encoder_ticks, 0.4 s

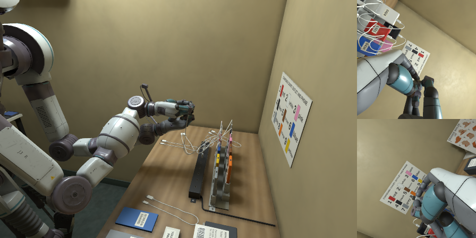R joints 47 10 -54 105 -49 -80 154, 762 69 367, 93 36 -2, 36 -93 1, 2, tips 25 42 134, 27 73 136, 9 57 78. L joints 20 -6 -7 99 155 -9 -9, 751 70 346, 45 -37 82, -89 -24 38, 0, tips 23 -47 153, 25 -70 155, 8 -54 88. Torso joints 542. Base. Camera 611 -797 718, 9 89 -44, 100 -10 2
2580,2158,1436,3239,1490,1133,3799,2,25,42,134,27,73,136,9,57,78,2274,1975,1968,3174,3814,1947,1949,0,23,-47,153,25,-70,155,8,-54,88,542,0,0,2048

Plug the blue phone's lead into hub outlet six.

2578,2154,1434,3235,1482,1130,3806,1,26,50,130,28,65,132,9,56,78,2275,1970,1968,3176,3812,1953,1946,0,22,-56,150,26,-60,152,9,-54,82,542,0,0,2048
